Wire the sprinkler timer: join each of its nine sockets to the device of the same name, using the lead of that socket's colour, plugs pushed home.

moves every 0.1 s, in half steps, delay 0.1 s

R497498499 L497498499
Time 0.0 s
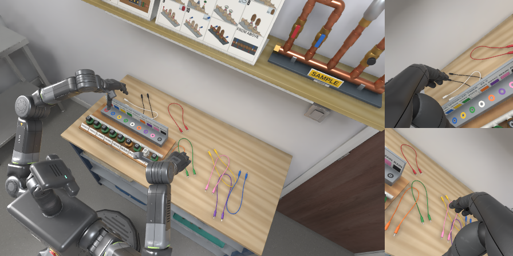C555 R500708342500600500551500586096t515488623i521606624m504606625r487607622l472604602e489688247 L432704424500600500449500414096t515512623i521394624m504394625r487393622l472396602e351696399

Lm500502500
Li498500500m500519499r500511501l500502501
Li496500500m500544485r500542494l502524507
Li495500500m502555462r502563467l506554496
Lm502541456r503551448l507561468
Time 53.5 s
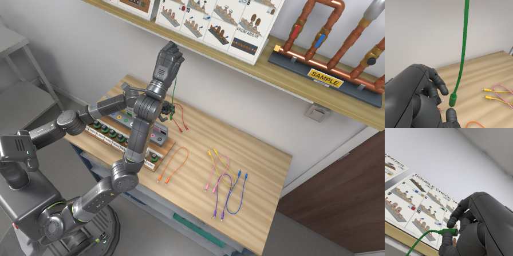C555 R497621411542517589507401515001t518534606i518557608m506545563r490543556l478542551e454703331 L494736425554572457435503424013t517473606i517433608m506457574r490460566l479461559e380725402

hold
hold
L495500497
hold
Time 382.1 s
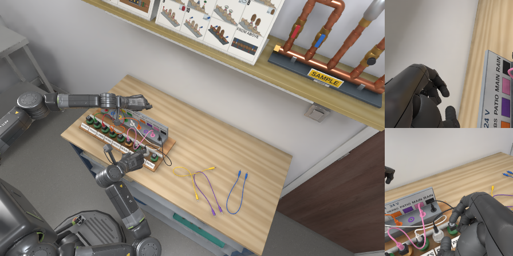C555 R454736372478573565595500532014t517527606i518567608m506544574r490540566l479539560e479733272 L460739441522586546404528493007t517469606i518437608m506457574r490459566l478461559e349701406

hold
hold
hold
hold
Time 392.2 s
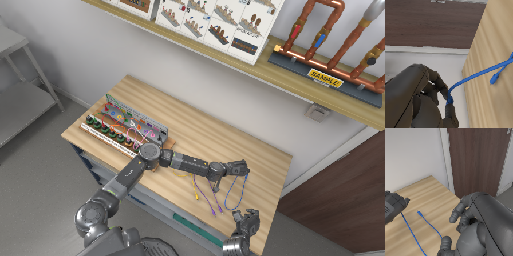C555 R576736310490573568599500515013t517527606i518567608m506544574r490540566l479539560e584734207 L590760373540564566408526530001t517466606i519443609m506456563r490458556l478459551e472721362

L479396488490498476500t501488494i502511494e466478520
L479396486490498476500t501489495i502510495m500499499e468482517
L479396488488500477500t501493497i501506497e471484514
L477396489487500475500e475482513
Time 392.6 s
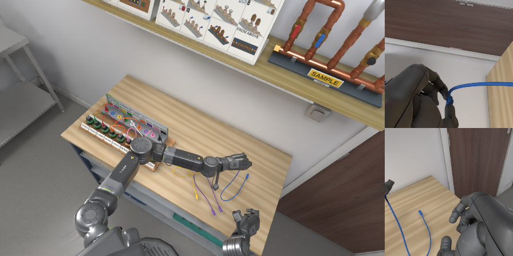C555 R576736310490573568599500515013t517527606i518567608m506544574r490540566l479539560e584734207 L586738371550561562414543527001t517465607i518443609m506455563r490457556l478459551e465717366

L477394489487502475500e474484511
R497498499 L479398488488502477500e478486509
L479396488488502477500e482482508
L479398486488502477500
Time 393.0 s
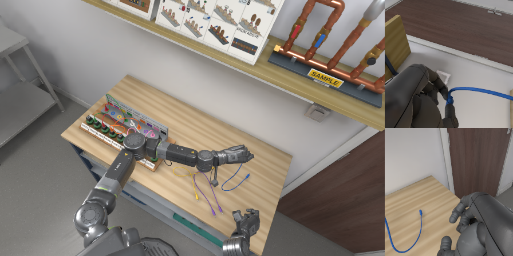C555 R576736310490573568599500515013t517527606i518567608m506544574r490540566l479539560e584734207 L582717368561557555423560523002t517465607i518443609m506455562r490457556l478459551e459714368

L477394487486504475500
L479398488486504475500
L482398489486506475500
L484404490486506475500
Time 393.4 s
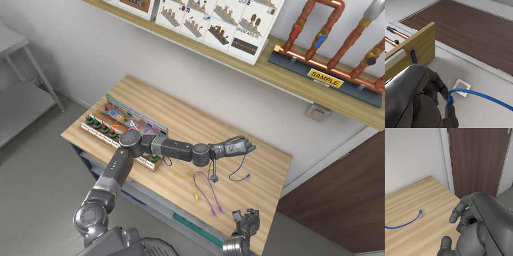C555 R576736310490573568599500515013t517527606i518567608m506544574r490540566l479539560e584734207 L579696365571551549435574517002t517465607i518443609m506455562r490457556l478459551e456711370

L489408491485508473500e502494499
L494414494484508471500e508498497
L499416496484508471500
L503416495486510475500
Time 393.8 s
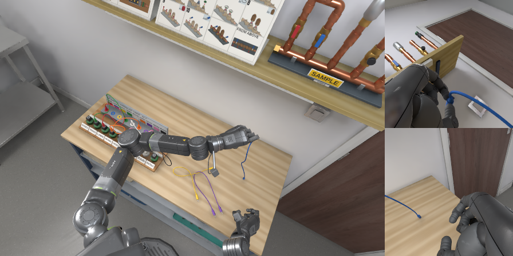C555 R576736310490573568599500515013t517527606i518567608m506544574r490540566l479539560e584733207 L577676364582542539451586512002t517465607i518443609m506455562r490457556l478459551e456709370

L503410495487510479500
R500498500 L501400497489508480500
R506496511 L501398496490506482500
R511496528 L501392497490506482500e527452491
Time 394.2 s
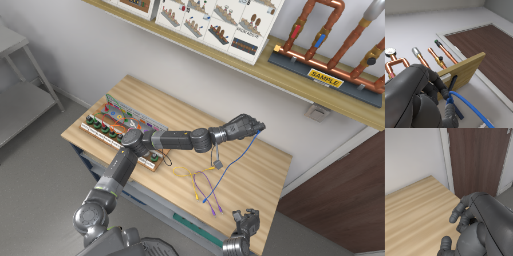C555 R576736310490573568599500515013t517527606i518567608m506544574r490540566l479539560e584733207 L578658363590532530465594505002t517465607i518443609m506455562r490457556l478459551e461706368

R514496550e498500545 L503394497491508484500
R514498569e495496561 L502396499491508484500i501507495
R504494581e490490571 L499400496493508485500t502492496i502508495
R491502581 L499422498492506488500t502490495i502509495
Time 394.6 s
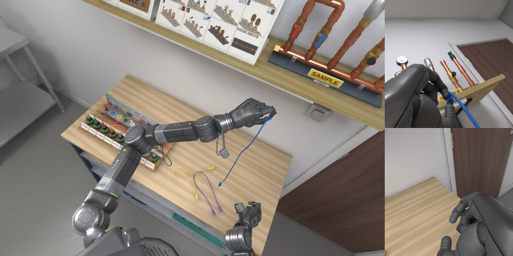C555 R580735319490573568599500515013t517527606i518567608m506544574r490540566l479539560e583733215 L579636362595523523477597500001t517465607i518444608m506455562r490457556l478459551e466695366

R488496565500500500500 L499440496495504491500t501492496i502507497
R492498545 L499460496498502494500t500493496i501507497
R496496520 Lt499499502i499500502m500502512r500503510l501502509
L499492496499500498500t499498502
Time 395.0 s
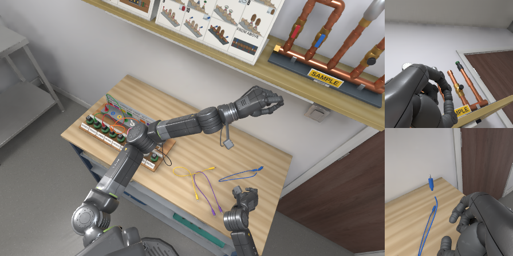C555 R578736333489573567599500516013t517527606i518567608m506544574r490540566l479539560e581733228 L580623362597518519482598497000t518460604i522450605m506455562r490457556l478459551e469688363

Lt500497502
Lt501497498i500503498r500500502l500500501
Li500504498m500500497r500500497l500500497
Lt500498498
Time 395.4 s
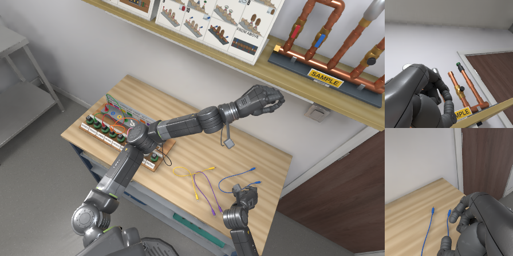C555 R578736334490573567599500515013t517527606i518567608m506544574r490540566l479539560e581733229 L580622362597517519483598497000t517459607i519448608m506457574r490460566l479461560e470688363

Ri500499500 Lt500498499i500503499m500500498
R498490501500498500500 L497504497t500499499i500501499m500500499
R497480503500494500500t501506498i501494498m500500499r500500499l500500499 L499516496499500503500t500504500i499495500m500500501r500500501l501500501
R494462508500486500500t500502500i500497500m499500500r499500500l501500500 L499538498498500507500t500508500i499489500m500500502r500500502l500500502
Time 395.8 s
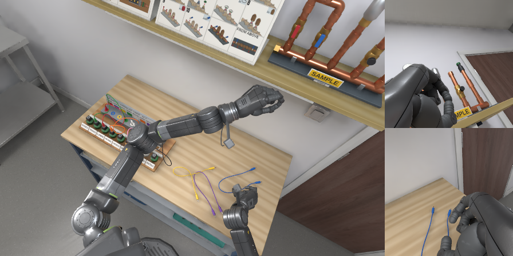C555 R578735334489573567599500516012t517528606i518566608m506544574r490540566l479539560e581732229 L580623362597517519483599497000t517460606i519449608m506457571r490460562l478461557e470689363

R494444513500478500500t500505498i500495498m500500499r500500499l500500499 L497558499497500511500t500509501i498488501r500499503
R491430518500474500500t501511495i502490495m500500497r500500498l500500498 L497578499498500513500t500506500m500500502r500500502l500500502
R492422520500470500500t500499500i500499500m500500501r500500501l500499500 L497594499497500516500r500500502
R490422520502470499500t501504499i501495499m500500499r500500499l500500499e508452516 L497602499497500518500i500499500m500500501
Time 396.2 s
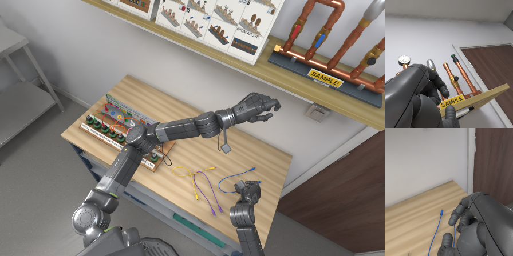C555 R577725337480573565596500529002t518534604i519560605m506544573r490540565l479539559e582727231 L580635362595524519476597495007t517469607i518437608m506457573r490460565l478461559e467694366

R491424518502472499500t499494504i498506504m500500502r500500502l500500501 L499604498497500518500
R492438513500478500500r500500501 L498600501498500520500e470528512
R495456510500484500500t499495502 L494600508501500521500e462522513
R497476505500490500500 L490594522507500521500e456512513
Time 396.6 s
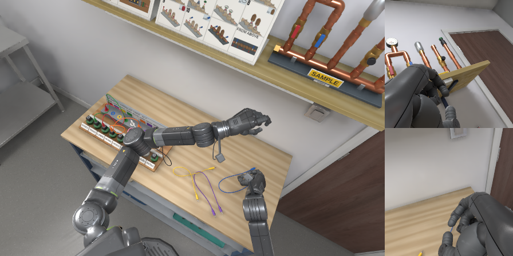C555 R575711341468573560588500547004t518533606i518561607m506543574r490540566l478539559e583718234 L580657362591536518464593493008t517469606i518436608m506457574r490460566l478461560e462703368

R498488501i500501500 L489588535514500523500
L485582549519502525500
R499500496 L481578559523502526500
L479576564525502525500
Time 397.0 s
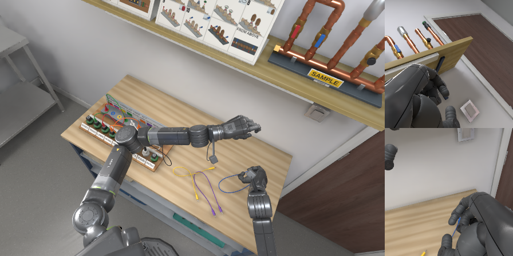C555 R575708342465573558586500551008t517531606i518563608m506543574r490540566l478539559e583716235 L577676369584549522450586501008t517469606i518436608m506457574r490460566l478461560e453703371

L481576563527504525500
L481568559525504523500
L485556549521504520500
L488550540518504517500
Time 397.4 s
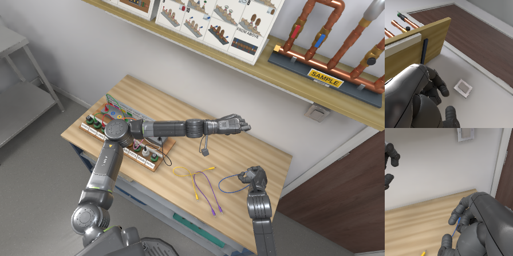C555 R574708342465573558586500551008t517531606i518563608m506543574r490540566l478539559e583716235 L573693384576558530436575517008t517469606i518436608m506457574r490460566l478461560e444694372

L488552542518504517500
L486556547521506518500e522414472
L482560552521506520500
L480572555523508524500e535474484
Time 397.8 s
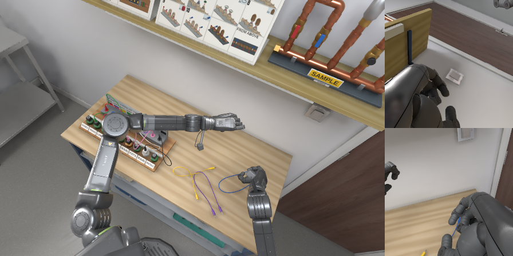C555 R575708342465573558586500551008t517531606i518563608m506543574r490540566l478539559e583716235 L571703394570561536429564530008t517469606i518436608m506457574r490460566l478461560e445677368

L480576561526510523500e536502494
L479580564527512525500e537526503
L480580566529512524500e534540506
L481580563529514524500e536552507
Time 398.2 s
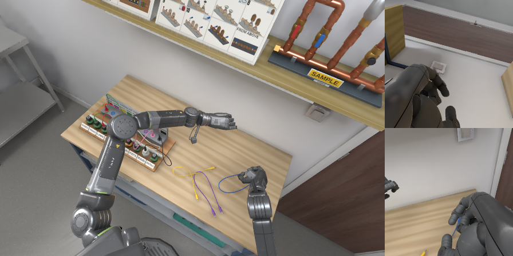C555 R575708342465573558586500551008t517531606i518563608m506543574r490540566l478539559e583716235 L567719407563565543423545545008t517469606i518436608m506457574r490460566l478461560e451676366

L482576561526514523500e539562508
L483570556523514520500e537564503
L486556547520512517500e538560500
L490540533516510511500e531550498
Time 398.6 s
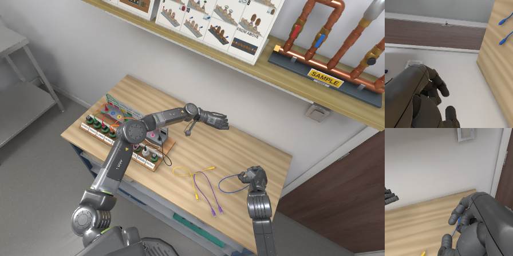C555 R574708342465573558586500551008t517531606i518563608m506543574r490540566l478539559e583716235 L563736421557566549423523559008t517469606i518436608m506457574r490460566l478461560e459687368

L492524520511506507500e522536497
L496510508e516518497
L498502501503500501500e508510497
L499498496
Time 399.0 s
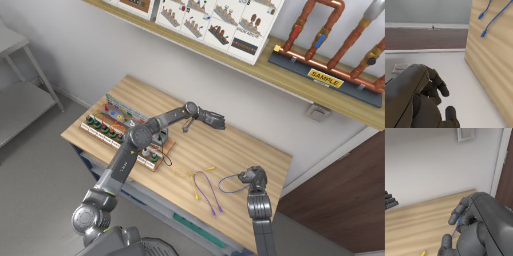C555 R574708342465573558586500551008t517531606i518563608m506543574r490540566l478539559e583716235 L561742426556565552425513565008t517469606i518436608m506457574r490460566l478461560e463695367

hold
hold
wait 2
R503498495 L502496493
L501496491
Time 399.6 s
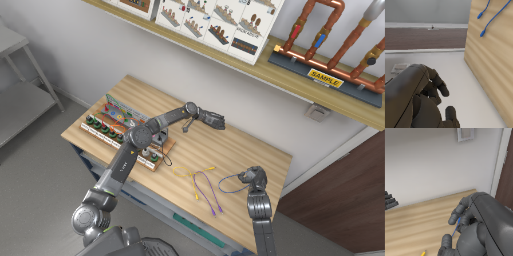C555 R575708342465573558586500551008t517531606i518563608m506543574r490540566l478539559e583716235 L561742426556565552425513565008t517469606i518436608m506457574r490460566l478461560e463695367

hold
L499496496
hold
hold
B500500498
